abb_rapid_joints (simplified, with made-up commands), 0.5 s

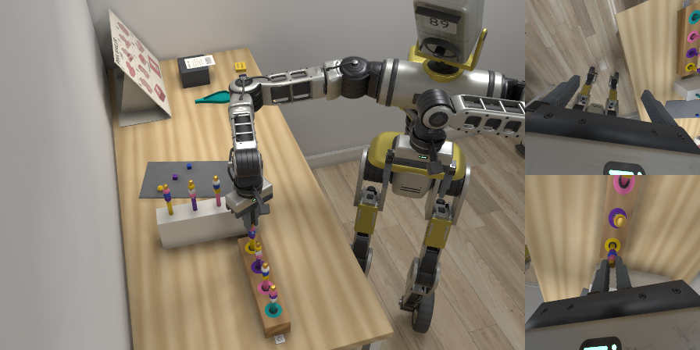R joints 76 69 -74 92 86 -93 148, 445 -402 154, 0 0 -100, 81 -58 -1, 12. L joints 116 7 -89 82 -65 98 -104, 402 -33 340, 0 0 -100, 0 -100 0, 110. Torso joints 468. Base. Camera 1224 -125 1113, -69 -21 -69, -28 96 -2
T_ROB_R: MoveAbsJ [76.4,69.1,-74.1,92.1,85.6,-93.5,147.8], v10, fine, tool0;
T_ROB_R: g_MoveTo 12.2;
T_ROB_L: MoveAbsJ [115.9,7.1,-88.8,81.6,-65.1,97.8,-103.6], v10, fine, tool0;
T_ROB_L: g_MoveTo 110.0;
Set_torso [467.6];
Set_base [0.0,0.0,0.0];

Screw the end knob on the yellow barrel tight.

T_ROB_R: MoveAbsJ [76.4,69.1,-74.1,92.1,85.6,-93.5,148.2], v10, fine, tool0;
T_ROB_R: g_MoveTo 11.1;
